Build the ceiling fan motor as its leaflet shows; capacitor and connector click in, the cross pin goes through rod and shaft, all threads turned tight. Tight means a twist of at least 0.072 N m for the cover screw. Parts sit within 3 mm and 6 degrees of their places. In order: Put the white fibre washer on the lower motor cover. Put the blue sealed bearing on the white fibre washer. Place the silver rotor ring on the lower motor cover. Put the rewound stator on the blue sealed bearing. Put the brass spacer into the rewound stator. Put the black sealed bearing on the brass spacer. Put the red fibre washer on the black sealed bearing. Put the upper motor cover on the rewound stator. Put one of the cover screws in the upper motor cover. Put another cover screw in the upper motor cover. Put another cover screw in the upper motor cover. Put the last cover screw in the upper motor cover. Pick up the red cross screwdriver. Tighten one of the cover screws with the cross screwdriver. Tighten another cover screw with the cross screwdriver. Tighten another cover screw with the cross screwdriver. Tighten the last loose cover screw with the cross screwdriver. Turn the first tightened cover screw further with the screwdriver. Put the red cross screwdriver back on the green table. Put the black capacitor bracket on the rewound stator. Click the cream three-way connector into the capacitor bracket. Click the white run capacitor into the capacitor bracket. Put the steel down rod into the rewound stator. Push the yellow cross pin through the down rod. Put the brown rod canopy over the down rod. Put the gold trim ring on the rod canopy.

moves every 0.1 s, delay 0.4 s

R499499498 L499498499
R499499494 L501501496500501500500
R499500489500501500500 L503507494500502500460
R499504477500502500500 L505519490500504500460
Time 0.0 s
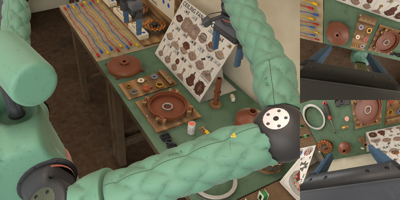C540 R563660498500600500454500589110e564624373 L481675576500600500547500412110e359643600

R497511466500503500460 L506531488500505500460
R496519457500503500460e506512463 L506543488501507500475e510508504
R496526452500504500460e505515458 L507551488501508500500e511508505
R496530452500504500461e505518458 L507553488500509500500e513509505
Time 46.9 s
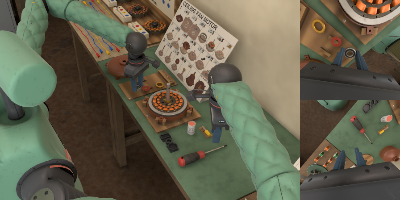C540 R549691436500600500506500600030e558642310 L489723539500600500445500416034e385653606

L531462475e542473486
L531466476e541476485
L528474478e538481486
L523485482
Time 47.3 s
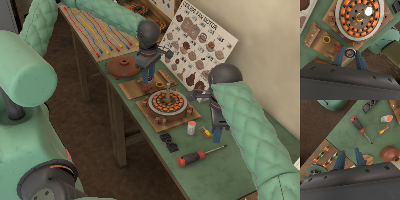C540 R549691436500600500506500600030e558642310 L501706530500600500445500416034e400640601

L515494488500500499500
L508498492
L503498497
hold
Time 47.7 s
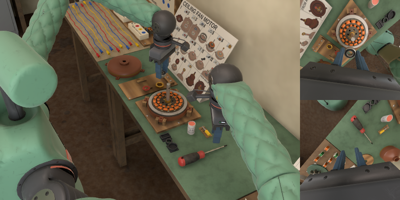C540 R549691435500600500506500600030e558642310 L513694520499600500445499416034e414631596

hold
hold
hold
hold
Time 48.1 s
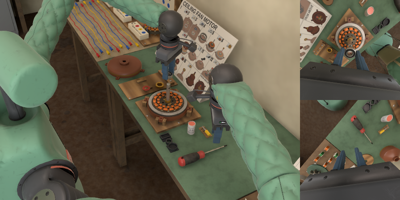C540 R549691435500600500506500600030e558642310 L517693517500600500445500416034e417631594

hold
hold
L498499500
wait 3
L499505500
L499511499
L499516499
L500517499e509506500
L500515499
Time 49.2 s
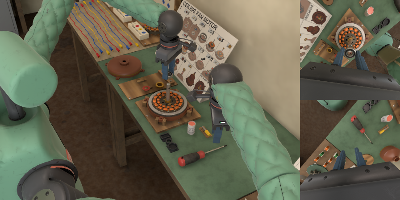C540 R549691435500600500506500600030e558642310 L516693517500600500445500416034e417631595

L499513499
L499517499
L499525500
L499531500e510513502
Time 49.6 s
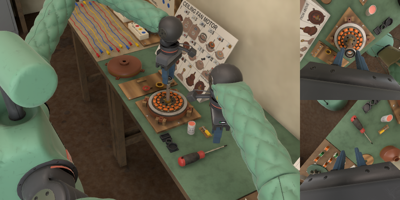C540 R549691435500600500506500600030e558642310 L517701517500600500445500416034e418633595

L498534500e511514502
L498529500e510513502
L498520500
L499512500
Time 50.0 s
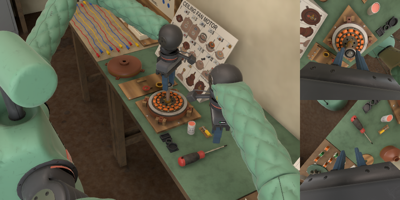C540 R549691435500600500506500600030e558642310 L517709517500600500445500416034e420637596

L499506500
L499502500
hold
hold
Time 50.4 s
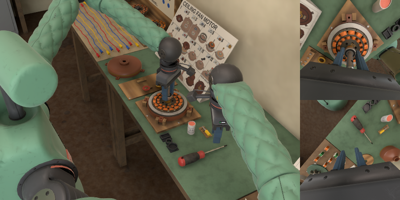C540 R549691435500600500506500600030e558642310 L517720517500600500445500417034e422641597

hold
L498499500500500500510
L498499500500500500509
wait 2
L500495500
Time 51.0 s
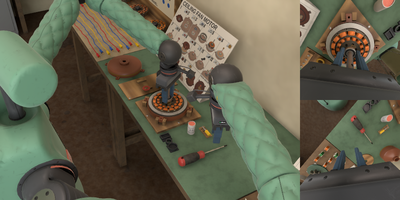C540 R549691435500600500506500600030e558642310 L517722517500600500445500417034e422642597

L500489500
L499476500
L499462500e497486495
L498454500e495482494
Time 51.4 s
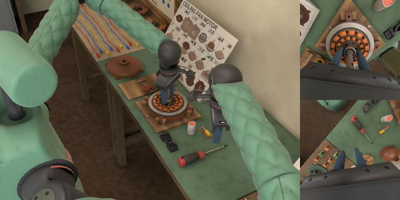C540 R549691435500600500506500600030e558642310 L516722517500600500445500417043e422642597

L497454501501499500500e494483495
L492464509500495500505e487491500
L485478522500491500500e477500505
L478498533500488500500e467512511
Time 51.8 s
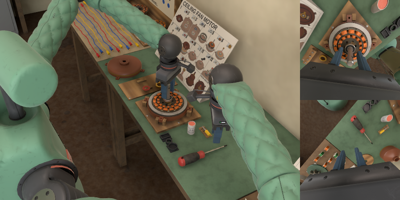C540 R549691435500600500506500600030e558642310 L517711517500600500445500416043e419636596

L473516539500485500500e462521514
L472528541500483500500e461527515
L473534539500483500500e464528513
L476537536500484500500e468528511
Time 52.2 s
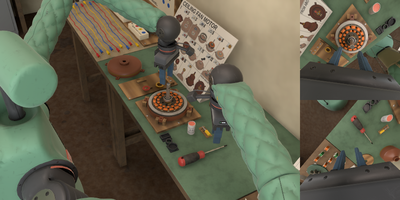C540 R549691435500600500506500600030e558642310 L513699523500600500452500412048e409635598

L478537532500484500500e473527508
L482532525501486500500e480522506
L486527518501489500500e486517504
L492517511500493500500
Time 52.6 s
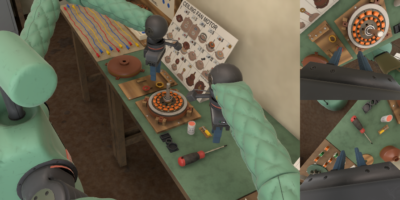C540 R549691435500600500506500600030e558642310 L502711539501600500474500403048e392646604

L495510506
L497504503500498500500
hold
hold
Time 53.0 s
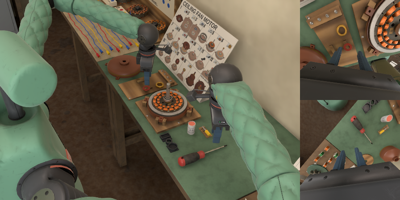C540 R549691436500600500506500600030e558642310 L496724549501600500491500400048e383653606

hold
hold
hold
hold
